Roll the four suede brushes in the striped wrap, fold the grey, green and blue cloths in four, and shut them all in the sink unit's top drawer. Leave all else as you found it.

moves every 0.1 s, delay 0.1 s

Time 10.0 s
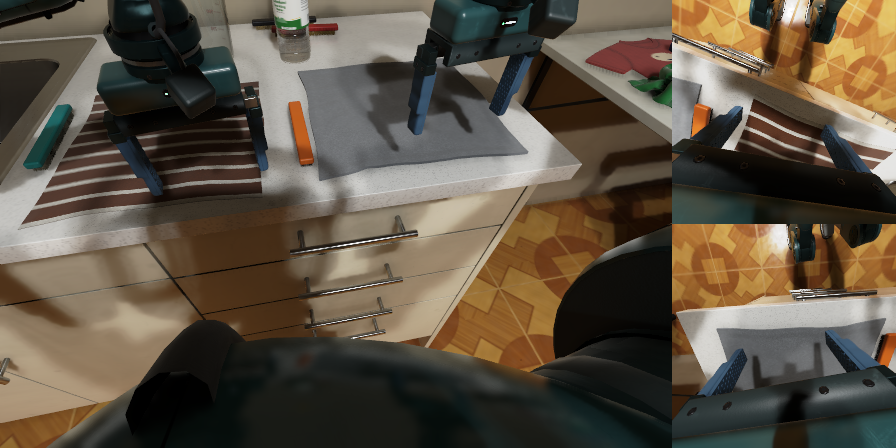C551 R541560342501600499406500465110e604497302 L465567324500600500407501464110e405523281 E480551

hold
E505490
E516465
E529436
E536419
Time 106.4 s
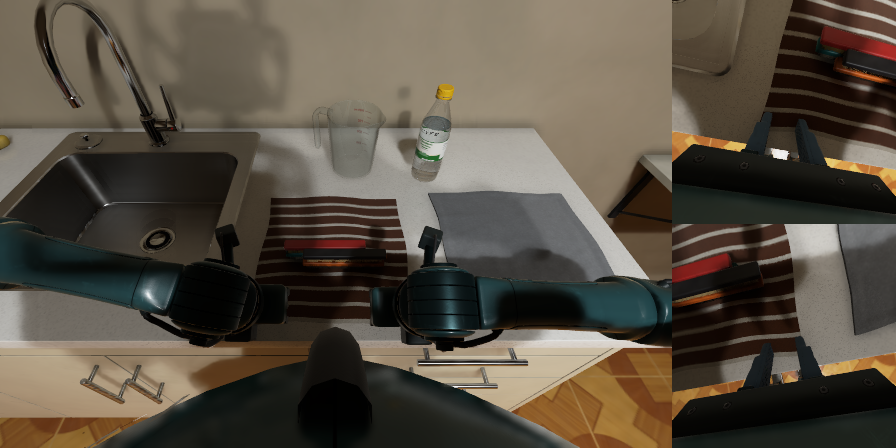C548 R527622313500591542600500501032e603581290 L472623315500591542600500500034e399559297 E500548

R499506499 L499505501
hold
hold
L500500500
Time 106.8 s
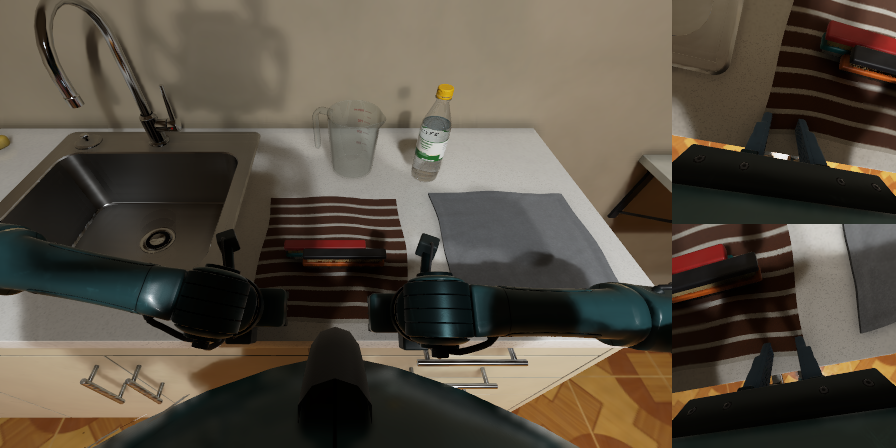C548 R527624313500591542600500501032e602581290 L472624315500591542600500500034e399559297 E500548

hold
R500500500
R500501500 L500501500
R500502500 L500502500
R500503500 L500503500
R500504500 L500503500
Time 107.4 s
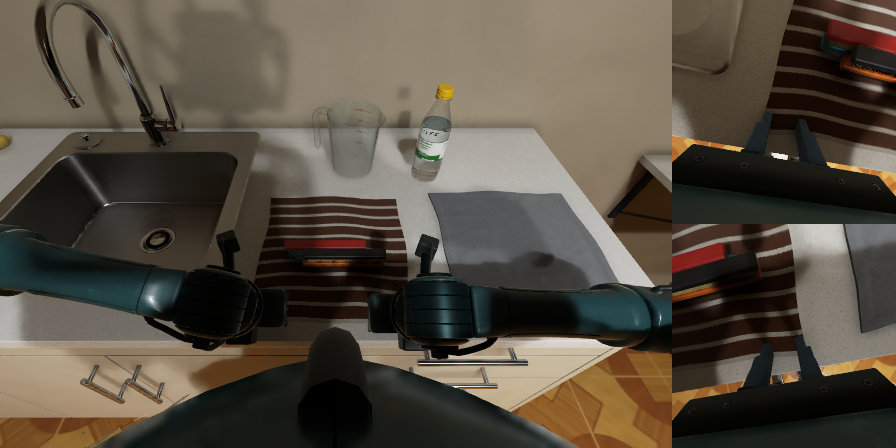C548 R527625313500591542600500501032e602582290 L472625315500591542600500500034e399560297 E500548

R500503500 L500503499
R500502500 L500503499
L500503499500500500500
hold
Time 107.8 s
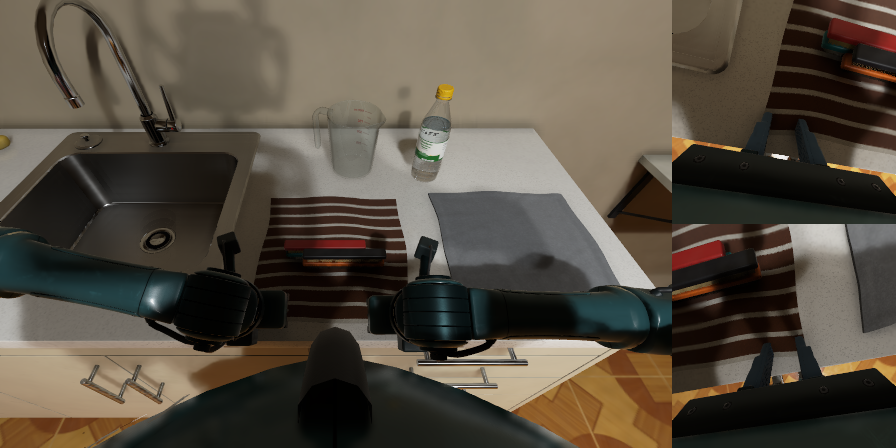C548 R527625313500591542600500501032e602582290 L472625315500590543600500501034e399560297 E500548

hold
R500502500500500500494 L501503500499500500493
R499502500
R499503500499500500493 L501503500500500500493
R499503500 L501503499500500500493
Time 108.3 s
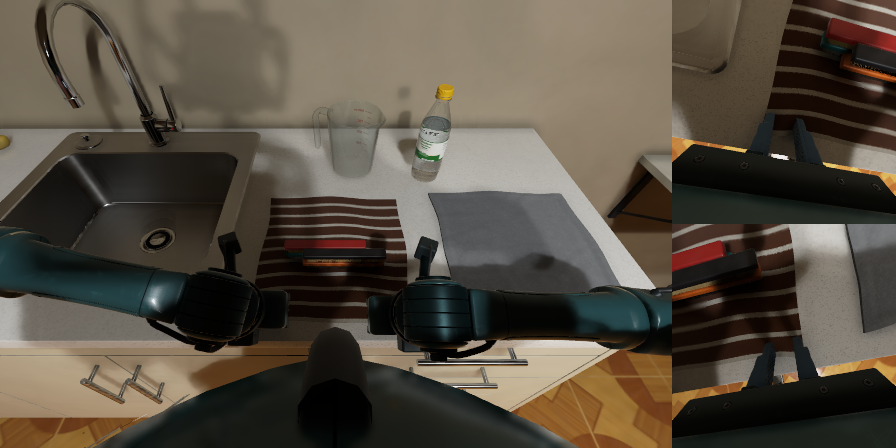C548 R527625313499590543600500501022e602582290 L472625315500591542600500501024e399560297 E500548

R499502500499500499494 L501503499499500500493
R499502500 L501503499499500500493
R499503500500501500494 L501503500499500500493
L501503500499500501495
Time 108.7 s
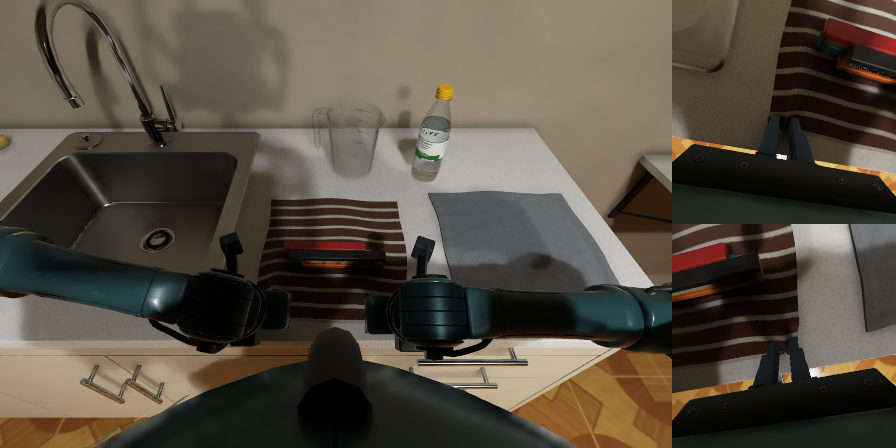C548 R526625313499591542600501501009e601582290 L473625315500591542600499500010e400561297 E500548

R500502500500500499497 L500503500500500501496
L500503500
R500503500499500499497 L499503500499499501497
R500503500
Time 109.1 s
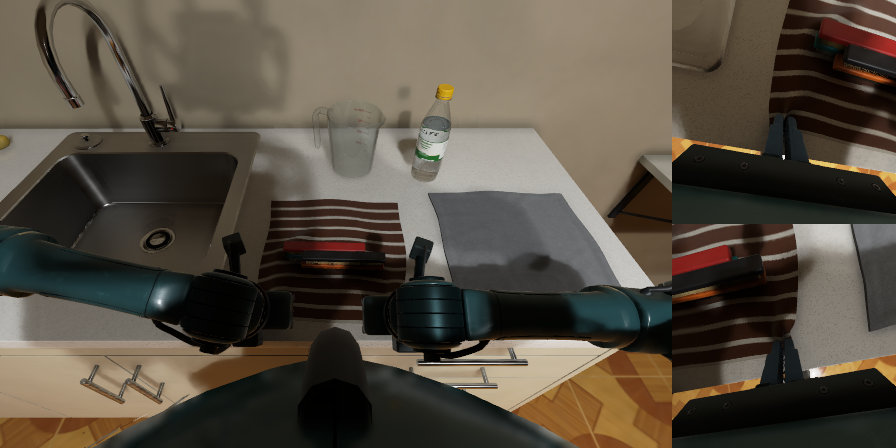C548 R525625313499590543600501501002e600583290 L474625315501590543600499500002e401561298 E500548

L498503500
L498503500500500501500
hold
R502503500500500499504 L498503500499500501504
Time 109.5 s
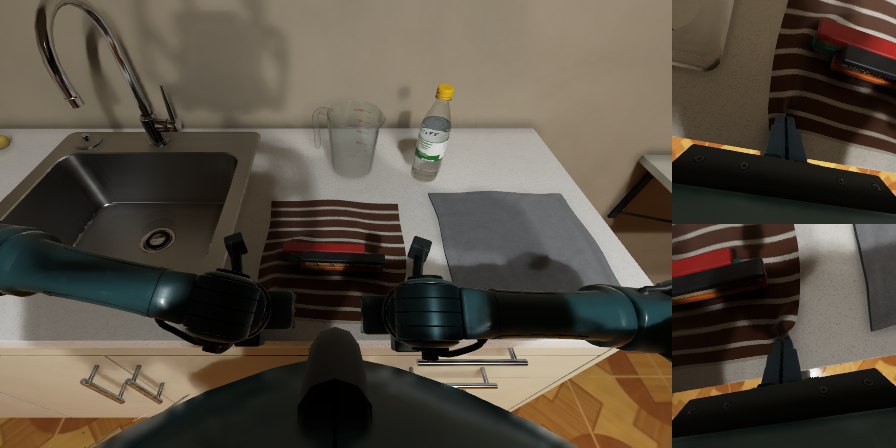C548 R525625313499591542600501501002e600583291 L474625315500590543600500500001e401561298 E500548

hold
hold
R502503500499501499500 L497503501500499500500
hold
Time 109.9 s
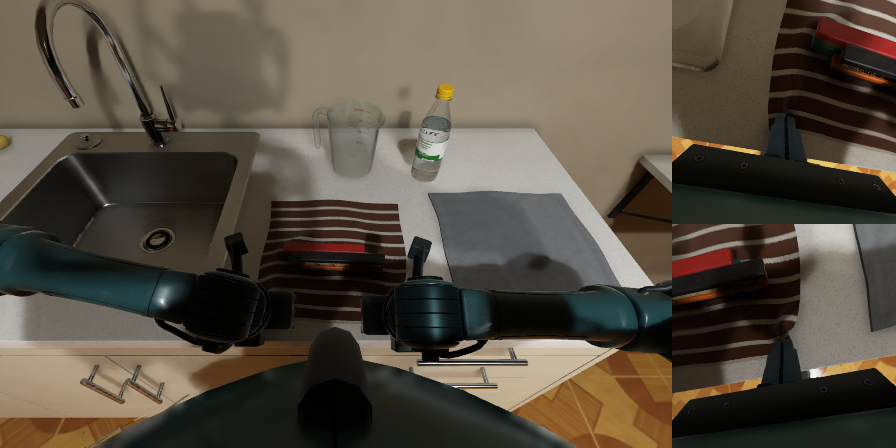C548 R525625313499590543600501501002e600583291 L474625315500591542600500500002e401561298 E500548

hold
R502499500499500499500 L498499501
R502494501498500499500 L498495502498500502500
R502489503498500499500e500488509 L498490503498500501500
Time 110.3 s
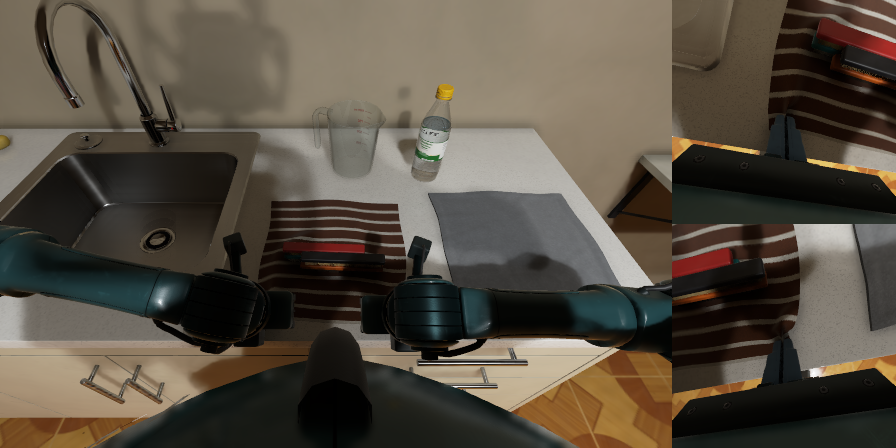C548 R525624313499591542600501501002e600582291 L474625315501591542600499500002e401560298 E500548

R502487503498500499500e500482513 L499486503498499501500
R501486503497501499500e500486511 L499485504497499501500
R501486504496501499500e499490508 L499486505496500501500
R501486506495500499500 L498487506495500501500
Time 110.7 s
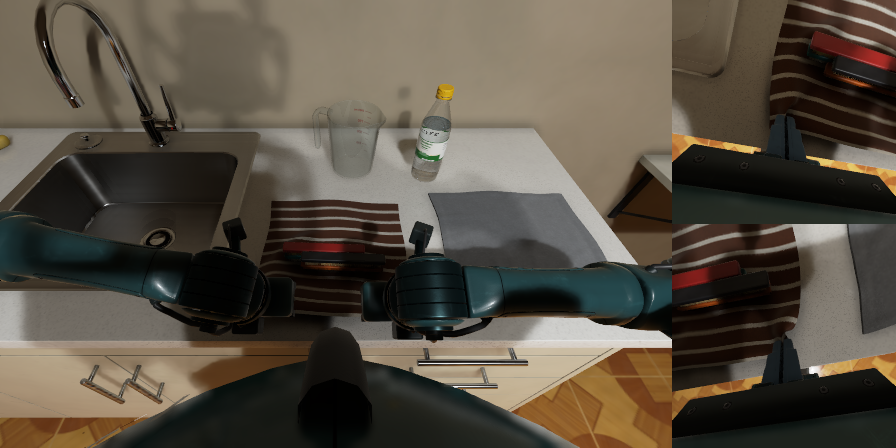C548 R525619314499592538600501500002e600576295 L475619316500593538600500500002e401556299 E500548

R501487508493500499500 L499487508494499501500
R501487510491500500500 L498488511492499501500
R502488512490500500500 L498488512490500501500e499485503
R502489512490500499500 L498489513489500500500
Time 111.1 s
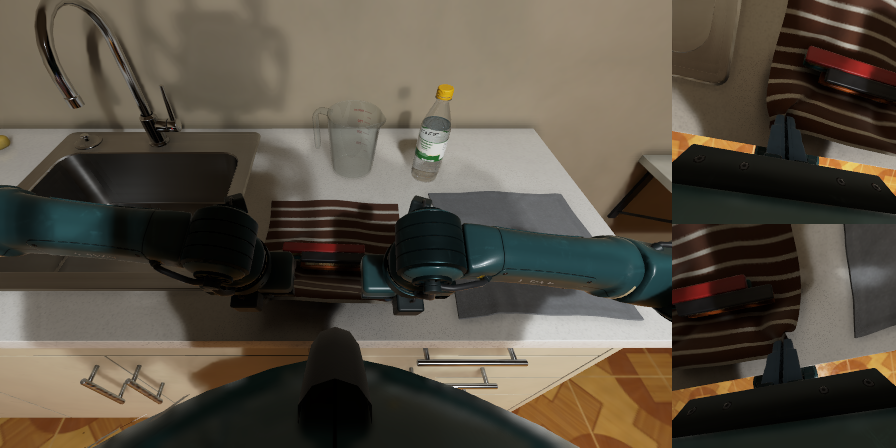C548 R525613319499597526600501501002e599573298 L474613321500597526600500500001e401551300 E500548

R501491512489500499500 L499491513489500501500
R501493513489500500500 L499493513489500501500
R502494513489500500500e496488508 L499494514489500501500
R501495514488500499500e496482511 L498495514488500501500
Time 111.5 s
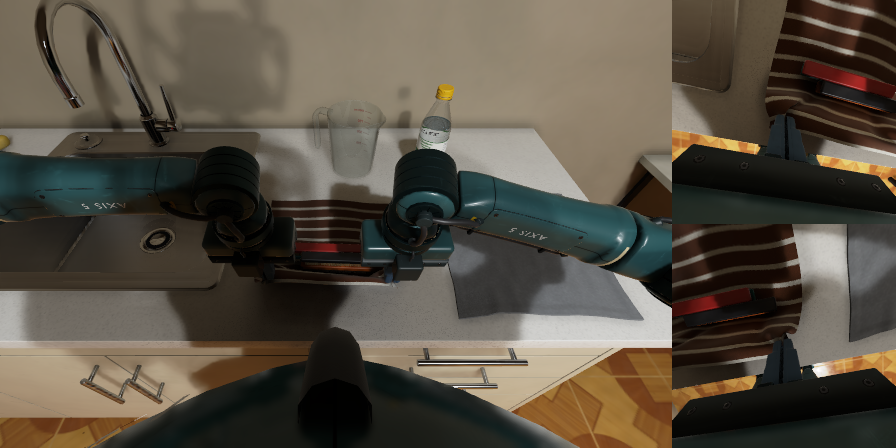C548 R525609324499600509600501501002e597569301 L475609326500600509600500500001e403548302 E500548

R501495514488500499500 L498495514488500501500
R502496514489500500500 L499496514489500500500
R502496512490500500500e494490507 L499497512490500500500
R501497510491500499500e494487508 L499497510491500500500
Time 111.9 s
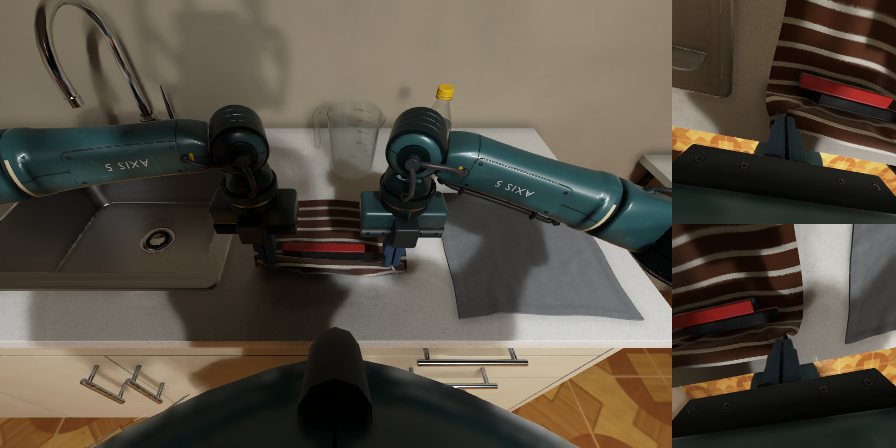C548 R525607330499600492600501501002e594564305 L475608332501600492600499500001e407548305 E500548

R501498507493500499500e495490506 L498497508494500501500
R501498504 L499498505497500501500
hold
L498500500
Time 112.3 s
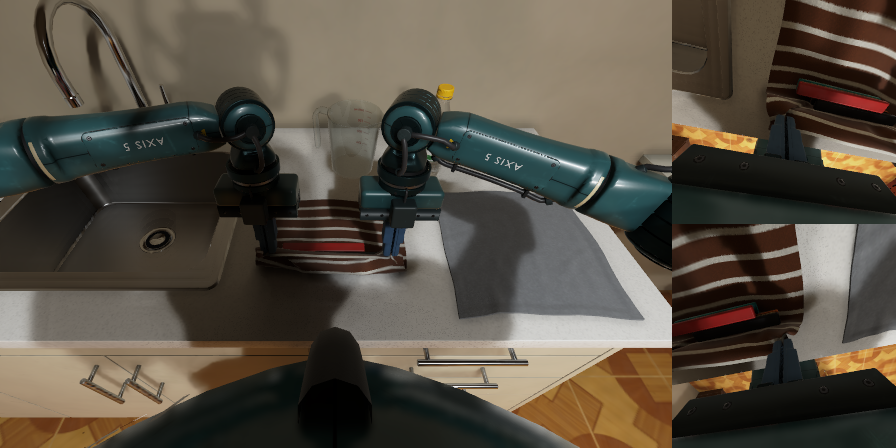C548 R524607332500599486600500500002e592561307 L475607334501599486600500500001e409548306 E500548

hold
hold
R502500502496500500500 L498500502496500501500
R502500503492500500500 L499500503492500501500
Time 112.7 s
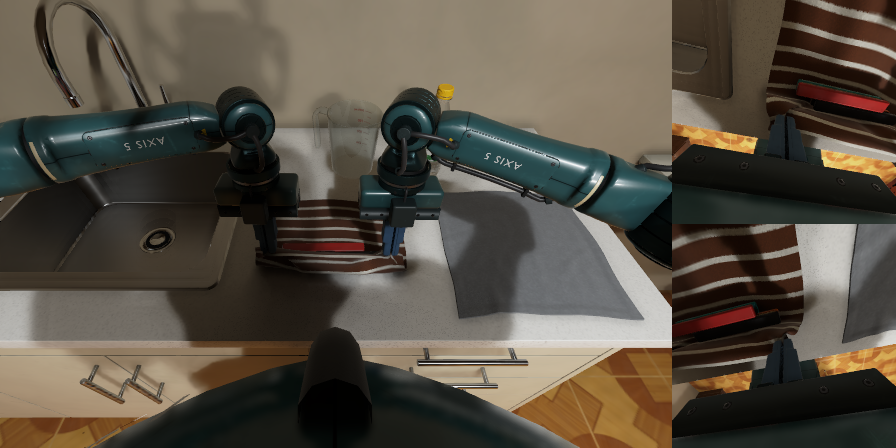C548 R524607332500599485600500500002e592561307 L474607334500599485600500500001e410548306 E500548

R501500504489500499500e490494506 L499500504489500500500
R500500505487499499500e488488508 L499500505487500501500
R500500505486499500500e486487509 L499500506486500501500
R501499506485500500500e484488509 L499500506485500501500
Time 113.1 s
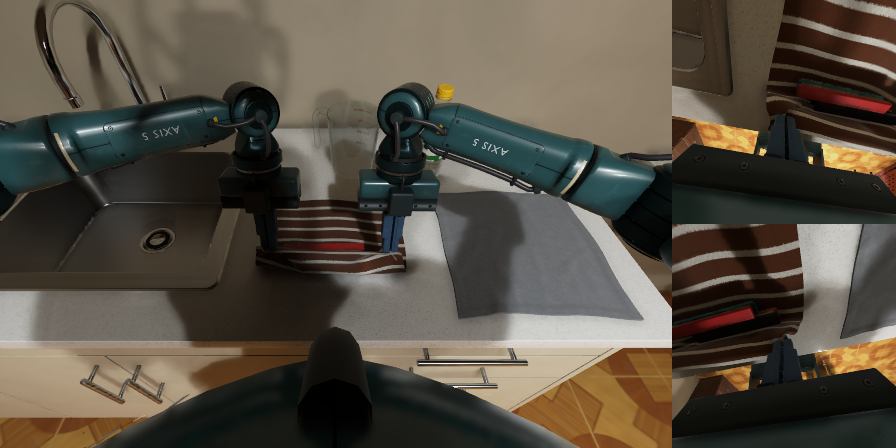C548 R524607334500595468600500501002e586558310 L475607336500595468600500501001e416550309 E500548

R501499506486500500500e483491508 L499500506485500500500
R501499506486500500500e481490508 L499500506486500500500
R501500506485500499500e476492508 L499501506486500501500e527500508
R501501507485499499500e471495507 L499502507485501501500e532498508
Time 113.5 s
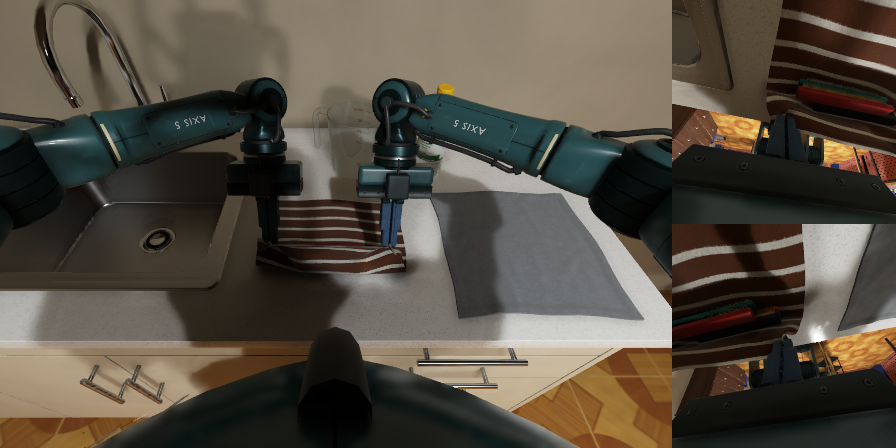C548 R524607336500585448600500500002e577554314 L475607339501585448600499501001e426551312 E500548

R501503507486499500500e469497506 L499502507486501501500e534500507
R501503506486500500500e466498505 L499503505486500501500e538501505
R501502504488499499500e465496504 L499503503487500501500e541497503
R501500505492499500500e469493502 L499501505492500500500e538493502
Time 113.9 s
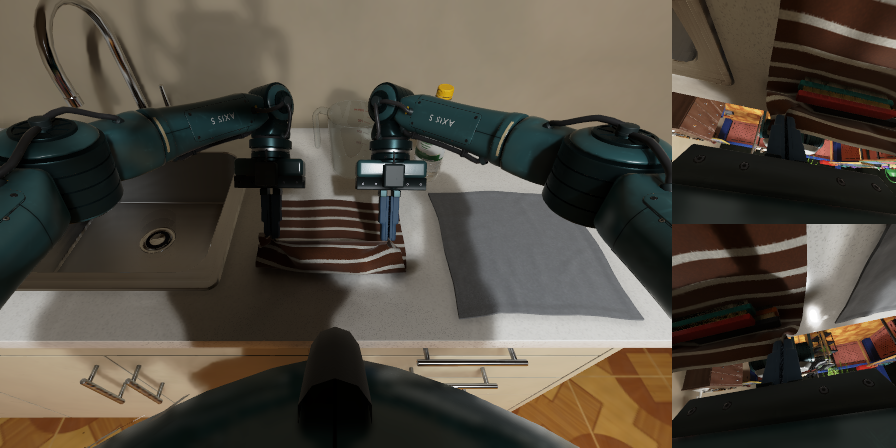C548 R524608339500570429600500501002e563552316 L474608341500569428600500501001e443551315 E500548

R501499504e483495501 L500498506
Re494496501
hold
hold
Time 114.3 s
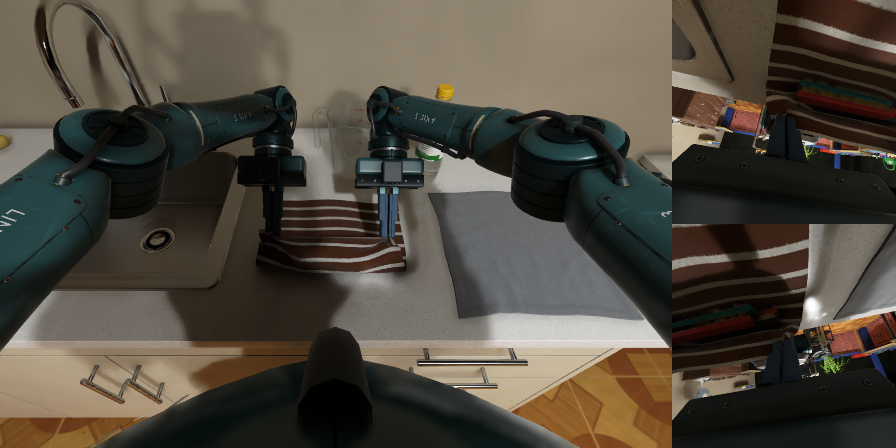C548 R524608340500568427600500501002e558551316 L475608342501568427600499501001e449550315 E500548

R501501502 L499502502501500501500
R501502504502500500500 L499503504502500501500
R501503505503500499500 L499503505503501500500
R501503506503500499500 L499504506504501500500
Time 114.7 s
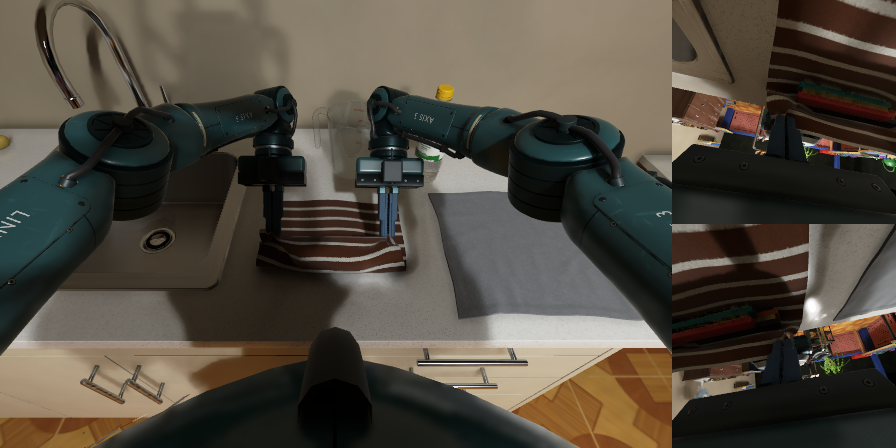C548 R524609342500570429600500500002e557551316 L475609344501570428600500500001e450550315 E500548

R501504507504500500500 L499504507504500501500
R501504507504500500500 L499504507504500501500
R501503505503499500500 L499504505503500500500
R501502504502499500500 L499503504502500500500
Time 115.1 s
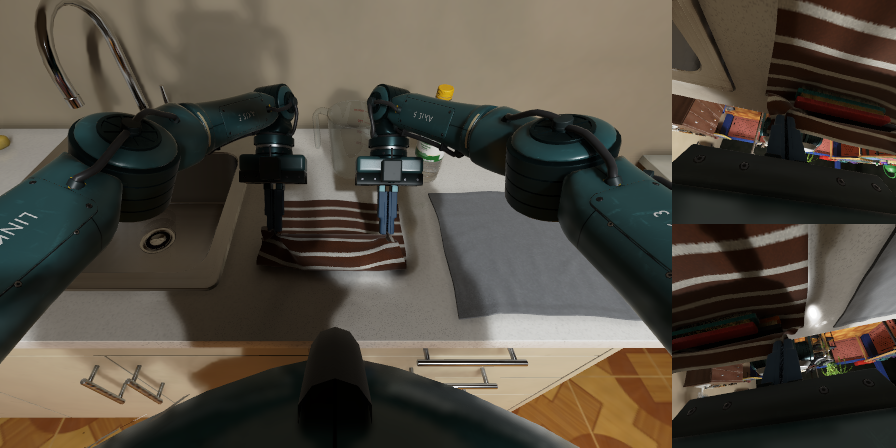C548 R524610344500573432600500500002e556551316 L475610346500573432600500500001e452551315 E500548

hold
R501501501 L499502500501500501500
hold
R501501499500500499500
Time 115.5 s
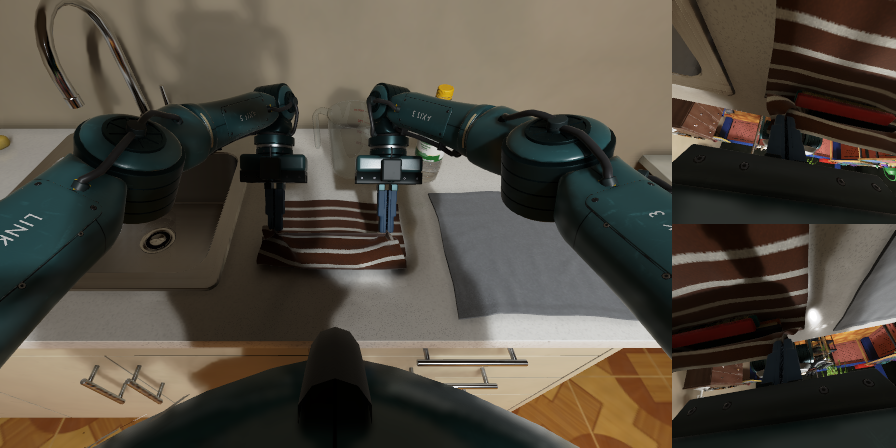C548 R524610345500574433600501501002e555551316 L474611347500574433600500500001e452551315 E500548

hold
R501500500
hold
hold
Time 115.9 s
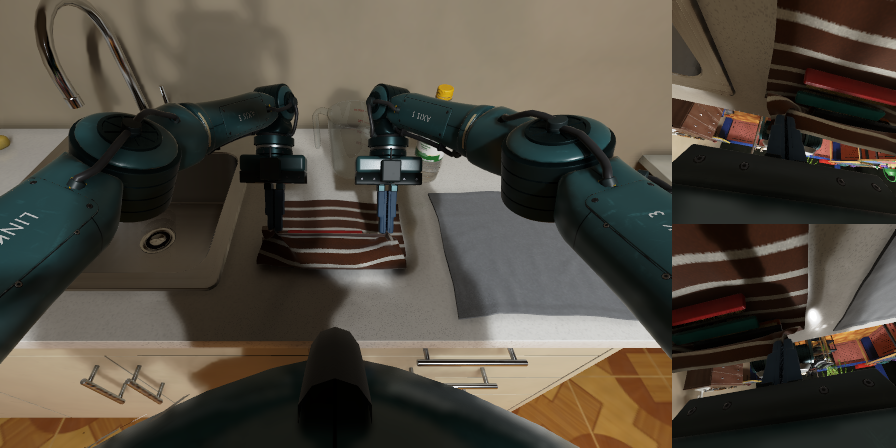C548 R524611345500574433600500500002e555551316 L474611347500574433600500501001e452551315 E500548

R501500502501500500500 L499500503501500500500
R501501505503500500500 L499501505503500500500
R501501507504499500500 L499502506504500500500
R501500507504499500500 L499501507505500500500
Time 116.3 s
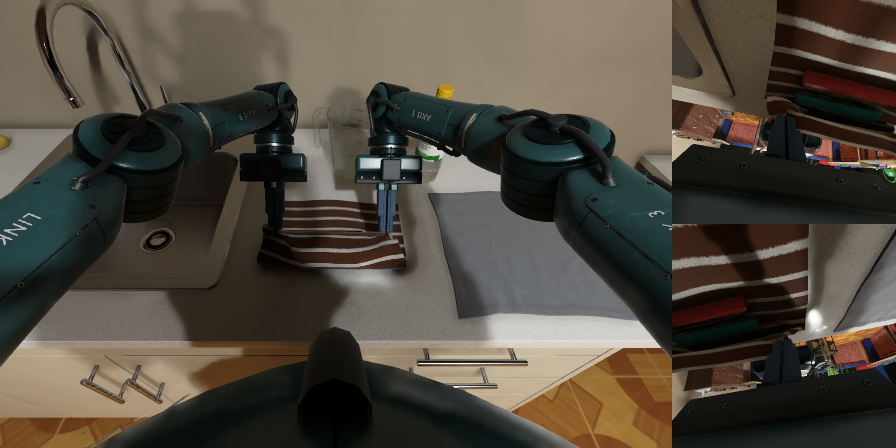C548 R524611346500576435600500500002e555551316 L474611348501576435600500501001e452550315 E500548

R501500509505500499500 L499501508505500501500
R501501509506500499500 L499501509505500501500
R501501509506500500500 L499502509506500500500
R501501509506500500500 L499502508506500500500
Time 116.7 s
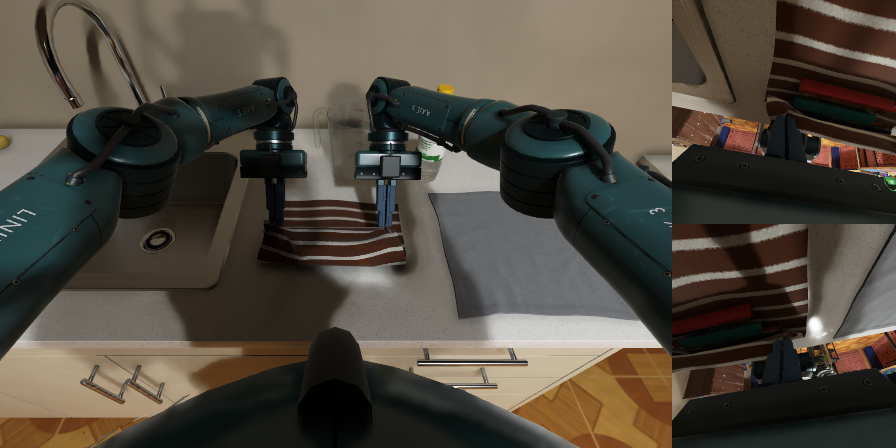C548 R524611350500581441600500501002e555549316 L474611352500580441600500501001e452549315 E500548

R501502508506500500500 L499503508506500500500
R501503509506500499500 L499504509506500501500
R501504509506500499500 L499504509507500501500
R501505508506499500500 L499505508507500500500
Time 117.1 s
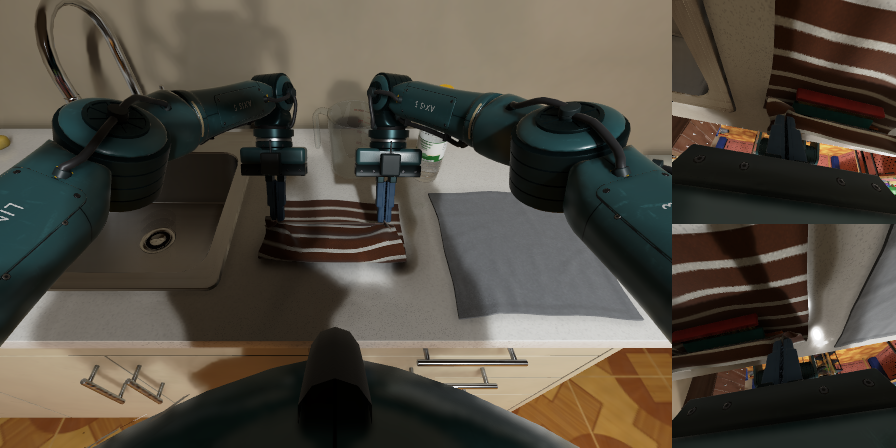C548 R524612354500585448600500500002e556548316 L475612355500585448600500500001e450547315 E500548

R501504507505500500500 L499505506505500500500
R501503506504500500500 L499504505504500500500
hold
hold
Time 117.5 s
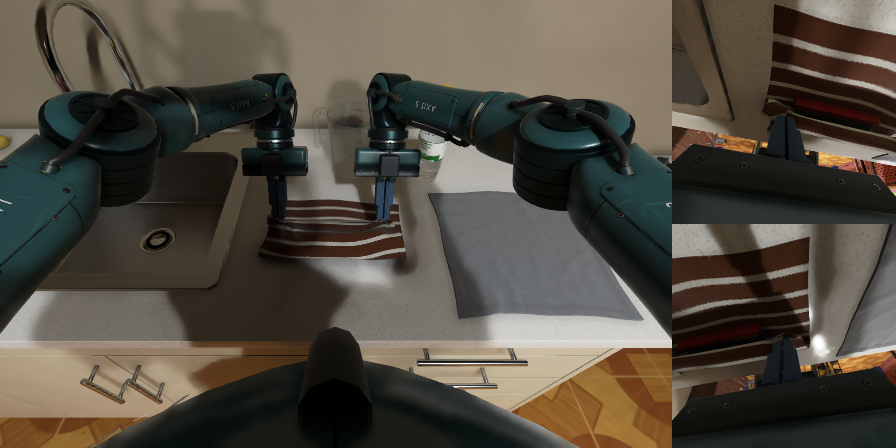C548 R524614356500589454600501501002e558547316 L474614358501589454600500500001e448546316 E500548

hold
R501501501 L499502501
R501502502501500499500 L499503501501500501500
R501503502 L499504501
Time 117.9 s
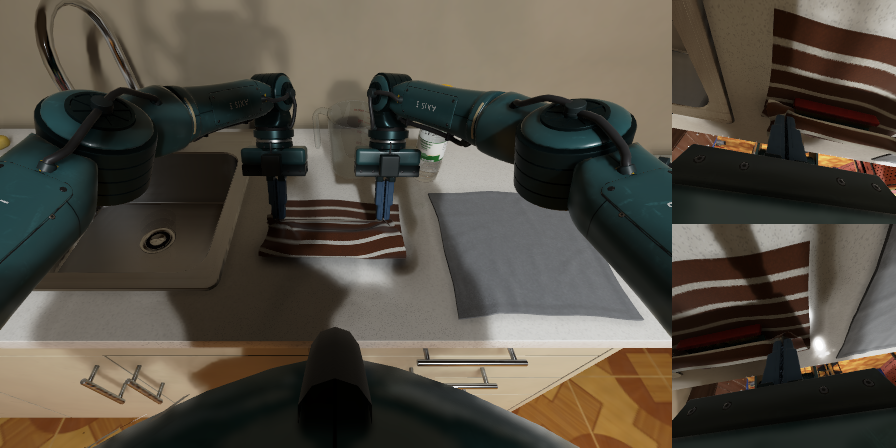C548 R524614357500589454600500501002e557548316 L475614358501589454600499500001e448546316 E500548

R501504502501500500500 L499504502
R501505502 L499505502501500500500
R501505502 L499506502
R501504502 L499505502
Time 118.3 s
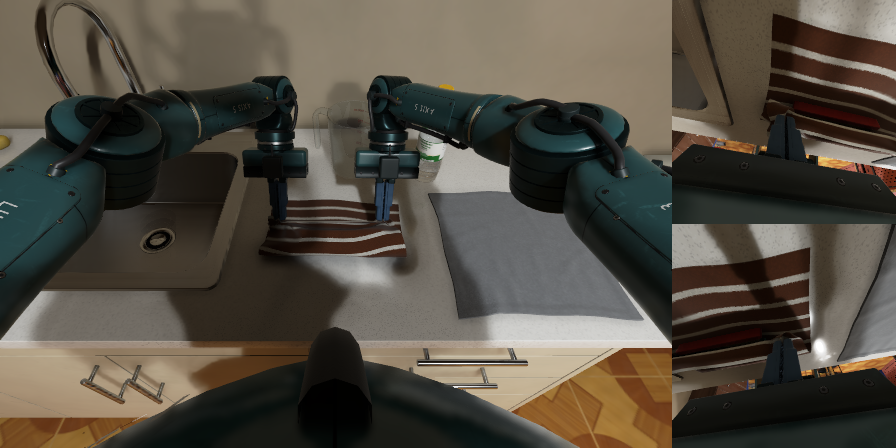C548 R524616358500589455600501500002e556549316 L474616359501589455600500500001e449548315 E500548

R501503502501499499500 L499503501
L499502501501500501500
hold
R501500500500500500500
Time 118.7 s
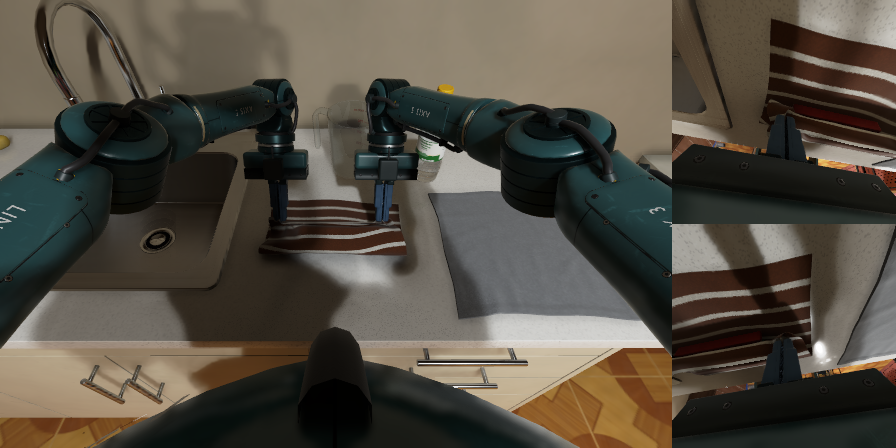C548 R524617358500590456600500501002e555549316 L475617359500590456600500500001e450548315 E500548

hold
R501500500500500500520 L499500500500499500520
hold
hold
